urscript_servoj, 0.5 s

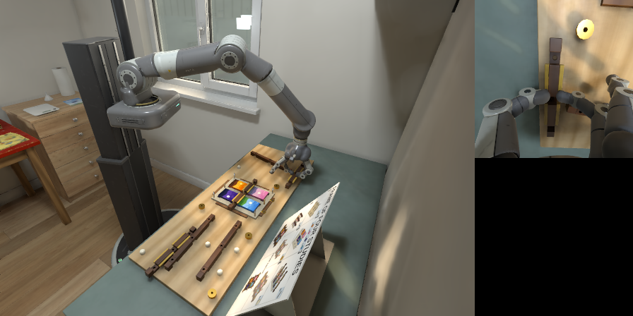R joints 2 70 15 69 -34 50 -153, 723 80 44, 0 0 -100, -93 37 0, 10, tips 0 -19 158, 30 103 172, 0 14 160, -30 108 170. Torso joints 884. Base. Camera 622 -885 729, -15 83 -54, 98 19 1
servoj([0.0361, 1.2303, 0.2668, 1.2037, -0.6019, 0.8772, -2.6617])
rq_move(238)
set_thumb([0.000, -0.019, 0.158])
set_index([0.030, 0.103, 0.172])
set_middle([0.000, 0.014, 0.160])
set_ring([-0.030, 0.108, 0.170])
set_torso([0.884])
set_base([0.000, 0.000, 0.0000])

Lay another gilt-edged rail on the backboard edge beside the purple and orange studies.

servoj([0.0498, 1.0938, 0.2595, 1.3297, -0.5694, 0.8853, -2.6760])
rq_move(255)
set_thumb([0.000, -0.013, 0.155])
set_index([0.030, 0.094, 0.177])
set_middle([0.000, 0.006, 0.156])
set_ring([-0.030, 0.109, 0.170])
set_torso([0.885])
set_base([0.000, 0.000, -0.0004])
